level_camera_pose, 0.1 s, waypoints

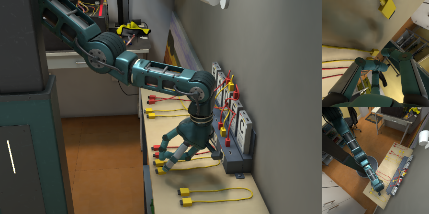R 21 654 877, -57 82 -7, -80 -57 -18, 32, tips 0 22 124, 22 13 152, -22 13 152. Base. Camera 688, 0 48 88, 100 0 0
R505663469443582493420443482032t500500500i500500500m500500500 B500500500

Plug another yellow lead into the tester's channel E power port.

R505664469444583493419444482032t500500499 B500500501
